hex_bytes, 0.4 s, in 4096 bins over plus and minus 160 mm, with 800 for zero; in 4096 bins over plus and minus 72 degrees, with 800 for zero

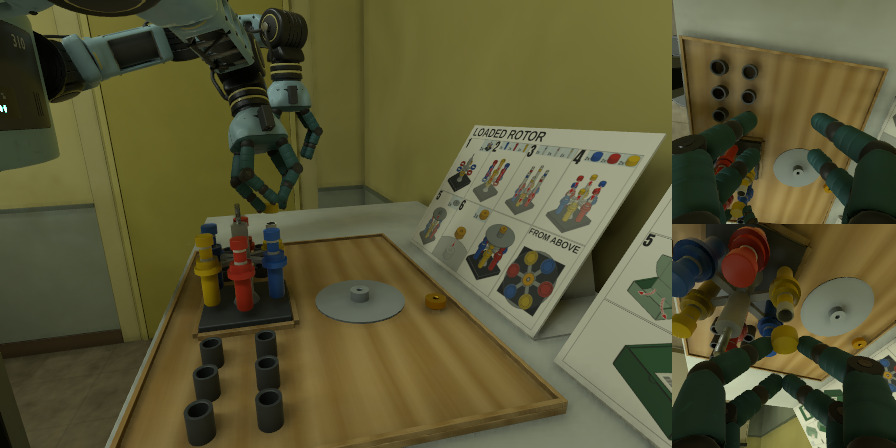R -96 120 551, 23 91 -34, 83 0 56, 18, tips 18 -16 131, 19 18 132, -19 5 128, -19 -8 128. L -91 73 764, 0 100 0, 94 0 34, 44, tips 18 30 131, 19 -30 131, -19 -30 131, -19 30 131. Base. Camera 301, -1 28 96, 100 3 0

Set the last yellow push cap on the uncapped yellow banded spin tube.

82A8048128018047F6F7C8007ED80780081A80D80081A8078007E58088008008008008008009A1800800800800800800800800800800800800800800800
